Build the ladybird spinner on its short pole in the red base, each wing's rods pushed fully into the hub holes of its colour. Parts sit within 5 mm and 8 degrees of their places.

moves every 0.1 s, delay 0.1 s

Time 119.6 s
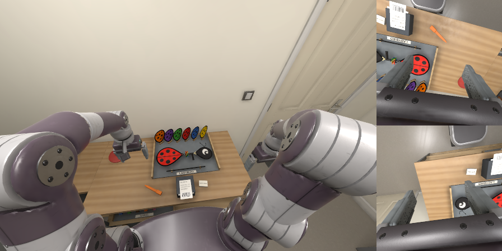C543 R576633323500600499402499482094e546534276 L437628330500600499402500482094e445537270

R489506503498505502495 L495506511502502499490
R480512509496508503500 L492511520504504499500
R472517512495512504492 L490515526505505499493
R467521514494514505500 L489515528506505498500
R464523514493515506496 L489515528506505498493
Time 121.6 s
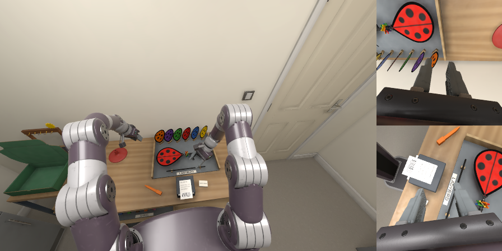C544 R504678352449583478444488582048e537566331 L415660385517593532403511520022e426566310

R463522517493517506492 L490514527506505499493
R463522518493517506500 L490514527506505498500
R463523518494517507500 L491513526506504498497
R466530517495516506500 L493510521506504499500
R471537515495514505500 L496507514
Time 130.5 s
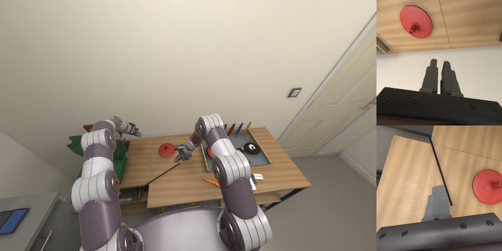C544 R477691363444582489455481587000e520583337 L409669402524588541406511532012e419588320

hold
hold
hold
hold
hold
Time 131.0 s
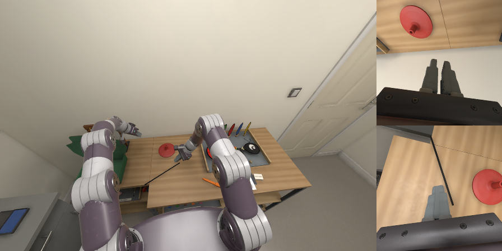C544 R477691363444582489455481587000e520583337 L409669402524588541406511532012e419588320

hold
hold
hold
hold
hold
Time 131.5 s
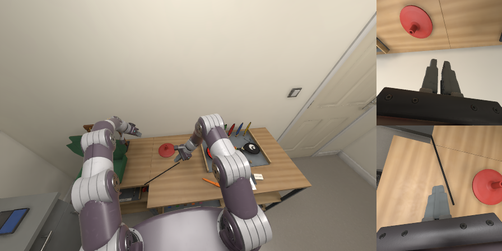C544 R477691363444582489455481587000e520583337 L409669402524588541406511532012e419588320

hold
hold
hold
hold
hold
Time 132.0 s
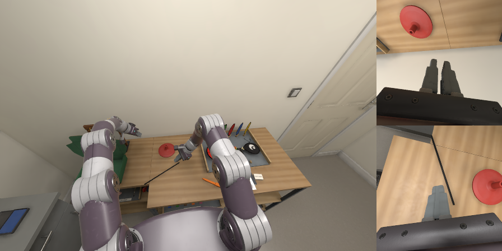C544 R477691363444582489455481587000e520583337 L409669402524588541406511532012e419588320

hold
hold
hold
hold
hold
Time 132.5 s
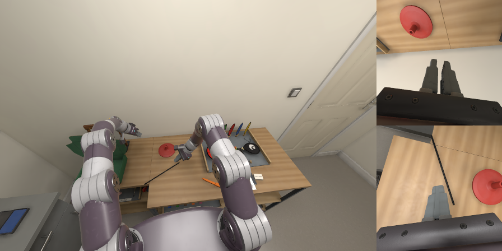C544 R477691363444582489455481587000e520583337 L409669402524588541406511532012e419588320

hold
hold
R496501497500500499510
R489504495499499499509
R479509493498498498500
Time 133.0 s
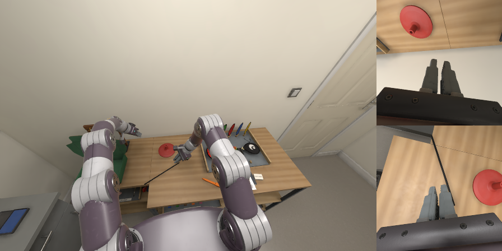C544 R475692362445583488454482587009e519583336 L409669402524588541406511532012e419588320

R470513490498497497506
R462515488498496496500
R458517486497496495507
R456518485497497495500
R456518485497497495509
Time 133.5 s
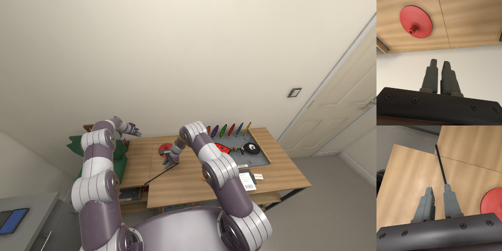C544 R454702355454586480447492584021e501594333 L409669402524588541406511532012e419588320

R458518486497496495500
R461519487497496496500
R471523490498498497500
R483526493499499499500
R492522497
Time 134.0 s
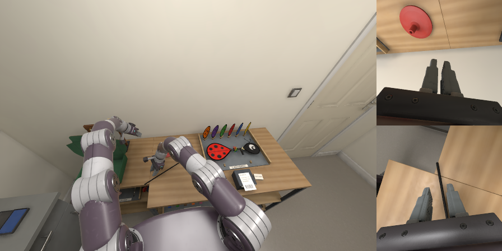C544 R436714350462588473442500581030e490612329 L409669402524588541406511532012e420588320

R498515499500500500500
R501507499
hold
hold
hold
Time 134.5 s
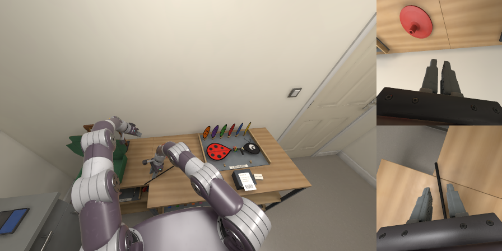C544 R435718349462588473442500581030e489617328 L409669402524588541406511532012e420588320

hold
R502499500
hold
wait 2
R501504498500500501497
R501511498500500501493
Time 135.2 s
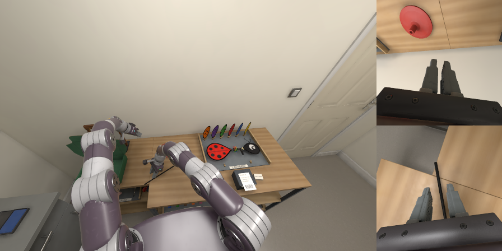C544 R435719349462588473442500581027e489618328 L409669402524588541406511532012e420588320

R501518498500500500500
R500520499
R500517498
R501512498
R501508499
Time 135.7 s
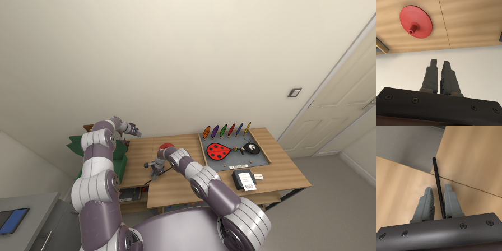C544 R435728349462588472442500581023e490628327 L409669402524588541406511532012e420588320

R501506499
R501505499
R502505499
hold
hold
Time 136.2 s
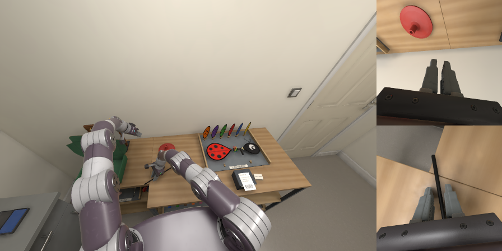C543 R435731349462588472442500581023e490633327 L409669402524588541406511532012e419588320

hold
R501500499
R501499499501500500477
R501498499
hold
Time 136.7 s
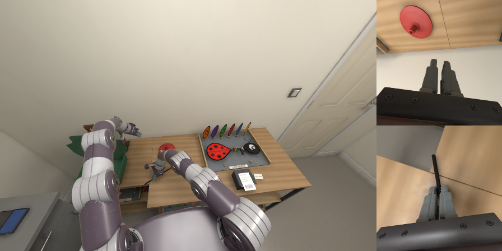C544 R435731349462588473442500581007e490632327 L409669402524588541406511532012e419588320

hold
hold
R502495499
R502490499
R501486499
